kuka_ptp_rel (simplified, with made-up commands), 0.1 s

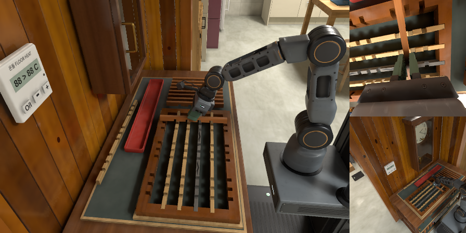R joints 8 3 117 7 35 -14, 497 -52 873, 42 1 -91, 1 -100 0, 11. Torso joints 308. Camera 455 761 1488, 11 -79 -61, -99 -12 -3

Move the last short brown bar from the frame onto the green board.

PTP_REL {A1 3.60, A2 1.18, A3 -1.38, A4 2.32, A5 0.79, A6 -5.11}
GRIP(0.1)
